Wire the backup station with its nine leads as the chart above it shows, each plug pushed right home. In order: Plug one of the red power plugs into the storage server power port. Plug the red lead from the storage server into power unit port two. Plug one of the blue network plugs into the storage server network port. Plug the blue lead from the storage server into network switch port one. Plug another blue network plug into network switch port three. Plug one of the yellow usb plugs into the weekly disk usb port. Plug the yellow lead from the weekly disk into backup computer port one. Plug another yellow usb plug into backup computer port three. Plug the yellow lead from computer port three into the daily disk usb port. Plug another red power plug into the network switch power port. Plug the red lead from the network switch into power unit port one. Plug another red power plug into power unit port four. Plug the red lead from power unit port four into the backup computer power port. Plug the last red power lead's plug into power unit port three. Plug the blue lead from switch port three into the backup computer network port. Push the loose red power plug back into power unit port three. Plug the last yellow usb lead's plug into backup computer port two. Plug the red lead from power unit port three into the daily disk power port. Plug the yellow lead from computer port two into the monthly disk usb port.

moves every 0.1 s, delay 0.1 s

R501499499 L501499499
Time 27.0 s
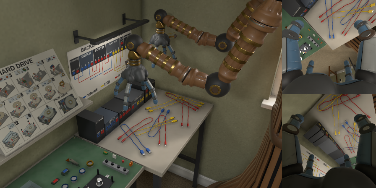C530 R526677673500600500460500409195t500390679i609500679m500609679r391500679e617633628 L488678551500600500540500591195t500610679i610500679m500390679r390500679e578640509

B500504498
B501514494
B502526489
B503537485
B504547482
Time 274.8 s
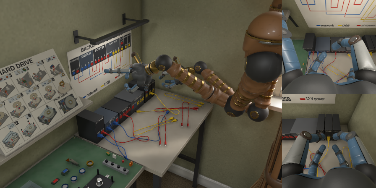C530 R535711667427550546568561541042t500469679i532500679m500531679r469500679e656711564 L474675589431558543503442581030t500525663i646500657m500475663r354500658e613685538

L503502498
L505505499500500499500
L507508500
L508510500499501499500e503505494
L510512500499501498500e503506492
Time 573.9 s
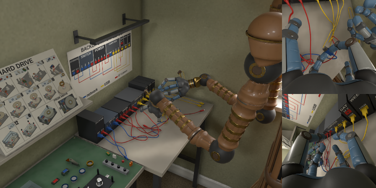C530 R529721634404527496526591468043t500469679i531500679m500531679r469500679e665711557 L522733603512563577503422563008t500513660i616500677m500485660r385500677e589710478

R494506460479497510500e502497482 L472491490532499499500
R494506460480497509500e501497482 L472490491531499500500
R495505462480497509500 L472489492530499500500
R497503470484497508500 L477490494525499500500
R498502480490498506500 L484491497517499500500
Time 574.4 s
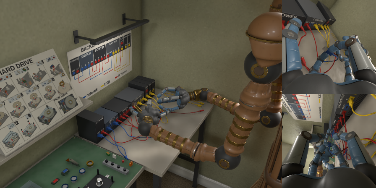C530 R525724612401505485514575435043t500469679i531500679m500531679r469500679e666709547 L506726599511512599500401512008t500513660i616500677m500485660r385500677e587710476

R499501489495499503500 L493494499509500500500
L499498500
hold
hold
R501500500
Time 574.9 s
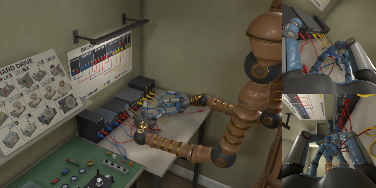C530 R525724608401500483512571430043t500469679i531500679m500531679r469500679e667709546 L503724598511500599500400500008t500513660i616500677m500485660r385500677e585710477

hold
R501500500
R502500501
hold
hold
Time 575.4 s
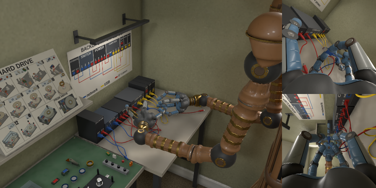C530 R525724608401500483512571430043t500469679i531500679m500531679r469500679e667709546 L503724598511500599500400500008t500513660i616500677m500485660r385500677e585710477

hold
R498499496t500505500i495500500m500495500r505500500
R495499491502500500500
R491499486503500499500t500505500i495500500m500495500r505500500
R486498482503500499500t500501500i499500500m500499500r501500500
R481498481503500499500t500505498i493500497m500493497r507500497
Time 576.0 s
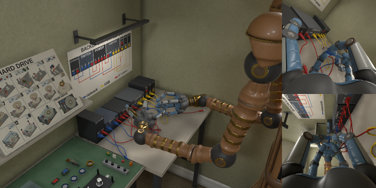C530 R522724604401502483513573433033t500474679i526500679m500527679r474500679e667709546 L503724598511500599500400500008t500513660i616500677m500485660r385500677e585710477

R479499483t500502500i498500500m500498500r503500500
R481499486501500500500t500503499i495500498m500495498r505500498
R484500490t500506497i491500496m500491496r509500496
R490499495t500501500i499500500m500499500r501500500
R496499498t500498501i503500502m500503502r497500502
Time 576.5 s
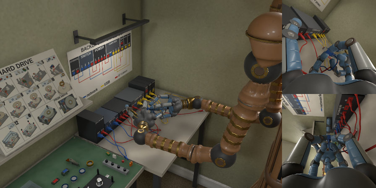C530 R511724596402503483514575435020t500480677i519500676m500519676r481500676e665710550 L503724598511500599500400500008t500513660i616500677m500485660r385500677e585710477

R499499499m500507504
Rm500505503
hold
Rt500502500i498500500m500499501r502500500
Rt500504500i495500500m500494500r505500500
hold
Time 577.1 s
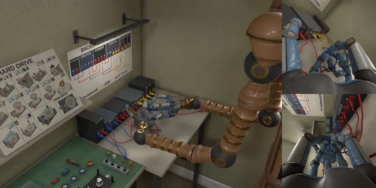C530 R510724596402503483513574435027t500477678i523500679m500524680r477500679e665710550 L503724598511500599500400500008t500513660i616500677m500485660r385500677e585710477

Rt500504500i495500500m500493499r505500500
Rt500504500i495500500m500493499r505500500
Rt500504500i495500500m500494499r505500500
Rt500504501i499500500m500494500r505500500
Rt500499500m500495500r506500500
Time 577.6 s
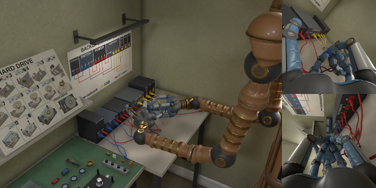C530 R510724596401503483513574435012t500483679i517500680m500514679r485500679e665710550 L503724598511500599500400500008t500513660i616500677m500485660r385500677e585710477

Ri501500499m500495500r506500500
Rm500499499r506500499
Rt500509497i489500495m499490494r510500494
Rt500516493i480500489m499480487r519501487
Rt500520489i473500483m499473481r526501481
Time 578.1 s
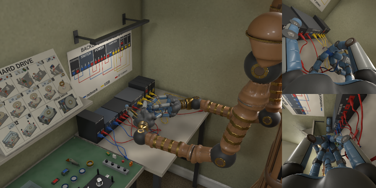C530 R510724596402503483513574435006t500485678i515500678m501511679r489499679e665710550 L503724598511500599500400500008t500513660i616500677m500485660r385500677e585710477

Rt500515491i476500485m499475483r524500483
Rm499474482r525501482
hold
Rt500514491i476500484
hold
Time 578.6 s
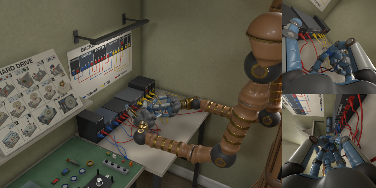C530 R510724596401503483513575435001t500489677i513500678m501510678r490499679e665710550 L503724598511500599500400500008t500513660i616500677m500485660r385500677e585710477

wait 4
Lt500494496m500510493
Lt500500501m500501500
Lt500501500m500499500
Lt500502500m500499500
Lt500502499m500498499
Lt500503499m500498499
Lt500507501i513500494m500493501r487500494
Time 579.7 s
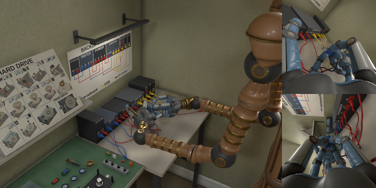C530 R510724596401503483513574435001t500489677i513500678m501510678r490499679e665710550 L503724598511500599500400500014t500517660i616500677m500482660r385500677e585710477

Lt500507502i520500489m500494502r480500489
Li520500488m500495503r477500486
Li515500489r484500489
Lt500501501i512500490r486501490
Li509500493r485501488
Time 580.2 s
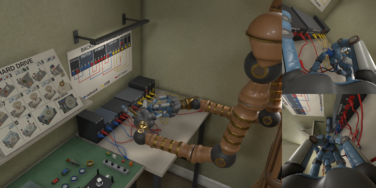C530 R510724596401503483513574435001t500489677i513500678m501510678r490499679e665710549 L503724599510500599500400500027t500524662i639500663m500476662r367499668e585710477

L502500497i506500495r485501488
L503500492r483501485
R499500502502500500500 L502498485i501500499r482501483
R499500505506501499500 L500497477499500501500
R499501509512503497500 L498491471495499503500r484502484
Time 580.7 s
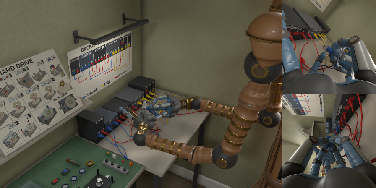C530 R510724597401505484513577438001t500489677i513500678m501510678r490499679e665710549 L502724592509501600501400501028t500524663i646500658m500476663r355499659e588710475

R499501513518504495500 L495483468489497506500r492501492
R499502517523506493500 L493474469483495510500r501500500
R499504519527508492500 L491467473478493514500
R499504520528508492500e498499495 L490465475475491517500r503500503
R499504520529509492500e497499495 L489467477473491520500r498500498
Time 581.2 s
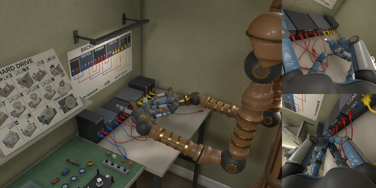C530 R509727607402521502520595475001t500489677i513500677m501510678r490499679e665710549 L497711576494535593520409536028t500524663i646500657m500476663r356500659e594711470

R499504521529509491500e497500496 L489471479472492520500
R499505521530509491500 L490478481474492519500r497500498
R498506522530510491500 L492486484477493516500
R496509519529509492500 L495493488484495511500r499500499
R495513518526508492500 L497497492490497507500
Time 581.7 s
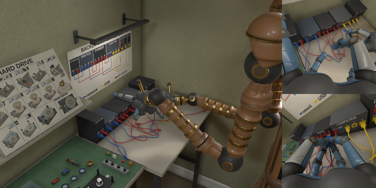C530 R507731620409527532536590525001t500489677i513500677m501510678r490499679e662709547 L491702565466565568537442573028t500524663i646500657m500476663r354500657e591711473

R494515515521507494500 L499499497494499504500
R494515512516505496500
R494515511514504496500
R493516511512504496500
R492517510510504497500
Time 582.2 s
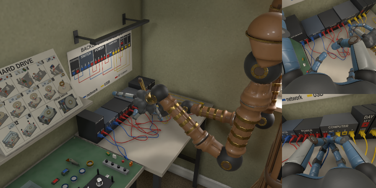C530 R503739629415523548547574549001t500489677i513500677m501510678r490499679e652708544 L490702564463567565538447576028t500524663i646500657m500476663r354500657e591711473

R493515508507503498500
R495509505504501499500
R498504502
L502498500
hold
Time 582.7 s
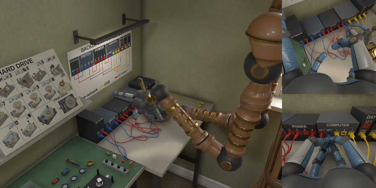C530 R500744631417520552550569553001t500489677i513500677m501510678r490499679e646707543 L490702564463567565538447576028t500524663i646500657m500476663r354500657e591711473

R501500500
hold
R500499501501501500500
R499498502502501500500
R498498502503501500500
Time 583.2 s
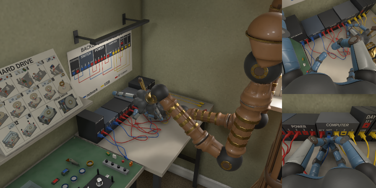C530 R499744632417520553550568553001t500489677i513500677m501510678r490499679e645706542 L490702564463567565538447576028t500524663i646500657m500476663r354500657e591711473

R498498502
R499498502501501500500
hold
hold
hold
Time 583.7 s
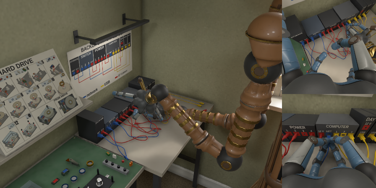C530 R498744632418519554551567554001t500489677i513500677m501510678r490499679e642706541 L490702564463567565538447576028t500524663i646500657m500476663r354500657e591711473

hold
hold
hold
R501498500
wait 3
R500499501
R498499502
R498499503501500500500
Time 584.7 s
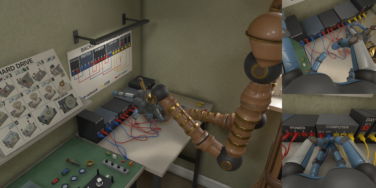C530 R498743633418519554551567554001t500489677i513500677m501510678r490499679e642705541 L490701564463567565538447576028t500524663i646500657m500476663r354500657e591711473

R498500502
R497499502
R496500503
R496500504
R496500504
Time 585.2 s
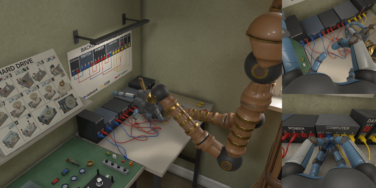C530 R496744634418519554551566555001t500489677i513500677m501510678r490499679e640705542 L490701564463567565538447576028t500524663i646500657m500476663r354500657e591711473

R495500504
R494500505
R493499505
R492499506
R501500500
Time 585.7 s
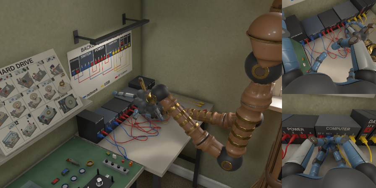C530 R495744634418519554551566555001t500490676i513500677m501510678r490499679e639705543 L490701564463567565538447576028t500524663i646500657m500476663r354500657e591711473

hold
hold
R500499501
hold
hold
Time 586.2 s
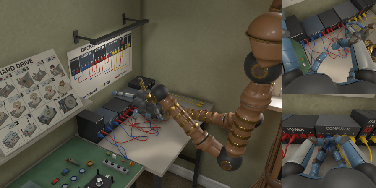C530 R495744634418519554551566555001t500489677i513500677m501510678r490499679e639705543 L490701564463567565538447576028t500524663i646500657m500476663r354500657e591711473

R501499500
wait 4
Rt500512492i479500486m499477484r523501484
Rt500503497i489500493m499489492r510501492
Rt500493501i504500499m499505498r495501498
Rt500488502i510500501m499512500r488501500
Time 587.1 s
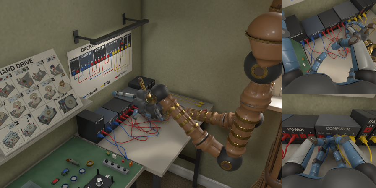C530 R495744635418519554551566555002t500489676i513500677m501510678r489499678e639705543 L490702564463567565538447576028t500524663i646500657m500476663r354500657e591711473

Rt500487503i511500502m500514501r487501501
Ri508500503m500510503r487501503
Rt500498500r490501502
Rt500501500m500501501r493501502
hold
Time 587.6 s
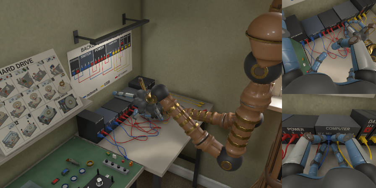C530 R495744634418519554551566555028t500476679i523500679m500523679r475500679e639705543 L490702564463567565538447576028t500524663i646500657m500476663r354500657e591711473

hold
R502499499r498500501
R504497498r499500501
R508494496t500494500i505500499m500505499r494500500
R513489494t500492500i508500499m500508499r491500499
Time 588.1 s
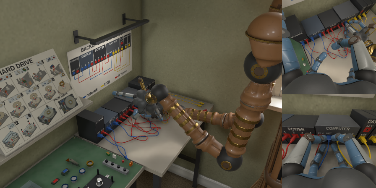C530 R497743634418519554551566555028t500476679i524500679m500524679r473500680e641705542 L490702564463567565538447576028t500524663i646500657m500476663r354500657e591711473

R517482492i507500500r490500499
R521475493499500499500
R525471501498500498500r499499500
R527469515498500497500t500499500i501500500r504499500
R528469532496500496500
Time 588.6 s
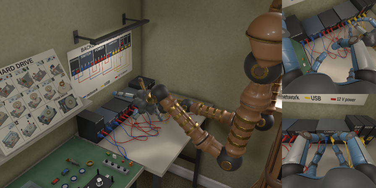C530 R509729633418523553553566553042t500469679i530500679m500531678r465500679e653707539 L490701564463567565538447576028t500524663i646500657m500476663r354500657e591711473

R529471547495500494500r504500500
R530474555494500493500
R531477559493500493500
R530482557493500493500
R527487551494499493500
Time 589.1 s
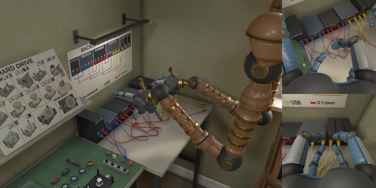C530 R525717662422539550561565546043t500469679i531500679m500531678r469500679e657711560 L490702564463567565538447576028t500524663i646500657m500476663r354500657e591711473

R522492541496499494500
R515496528497500496500
R509498515
R504498506
hold
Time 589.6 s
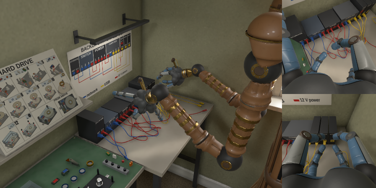C530 R532715676424546547565563543043t500469679i531500679m500531678r469500679e657711573 L490701564463567565538447576028t500524663i646500657m500476663r354500657e591711473

hold
hold
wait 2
R500499498
hold
hold
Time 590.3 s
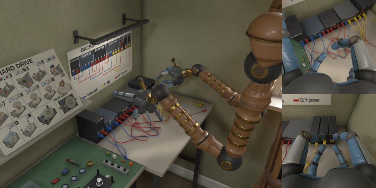C530 R532715676424546547565563543043t500469679i531500679m500531678r469500679e657711573 L490701564463567565538447576028t500524663i646500657m500476663r354500657e591711473

hold
L503499502497504502500t500495500m500505500
L505499506494508505500
L508499512490513509500t500495500
L511499516486520512500t500499499m500502499
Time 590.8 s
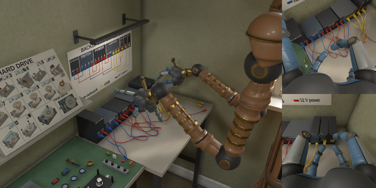C530 R532715676425546547565563543043t500469679i531500679m500531678r469500679e657711573 L492701567466570563551458575019t500519663i646500657m500481663r354500657e589710476

L513499521482526514500t500496497i496500504m500507496r504500503
L514499524480529516500t500499499i500500501m500501499r501500500
L515501525481531516500t500496498i496500503m500505497r504500503
L516506524481533515500t500495498i494500505m500507496r507500505
L515512524482534514500t500495497i491500507m500508495r508500506
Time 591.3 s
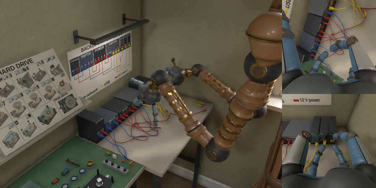C530 R532715676425546547565563543043t500469679i531500679m500531678r469500679e657711573 L500703580476582552592503539009t500515660i640500663m500486659r358500661e578707486

L515519524483534512500t500502503i506500494m500497504r496500497
L515527525484535511500i507500495
L515531525485536511500i509500493m500493505
L515533524486537509500
L516535524487538508500i505500495
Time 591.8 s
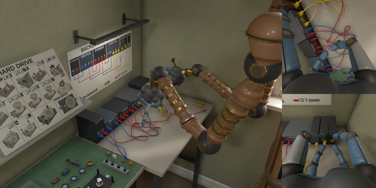C530 R532715676425546547565563543043t500469679i531500679m500531678r469500679e657711573 L509720594488592537591525467013t500517663i642500661m500483663r355500658e571704494

L515535524489538507500
L515534523490538505500i503500497
L513530521492534504500i505500496
L511525518494529503500
L508517512496521502500i504500496
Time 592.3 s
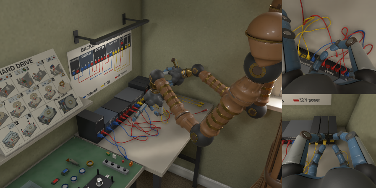C530 R532716676425546547565563543043t500469679i531500679m500531678r469500679e657711573 L516738606499597523545521413014t500517663i645500658m500483663r355500658e564699502

L505510507497513501500i501500499
L503504502
L501501499500501500500
hold
hold
hold
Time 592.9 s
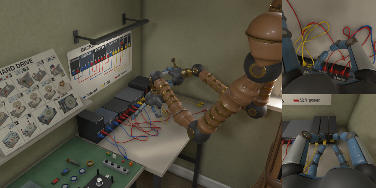C530 R532715676424546547565563543043t500469679i531500679m500531678r469500679e657711573 L518741608501598520534518408014t500517663i646500657m500483663r355500658e563698504

L501499499
hold
L500499498
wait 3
L501503499498500501500t500501500m500499500
L501508499495499502500
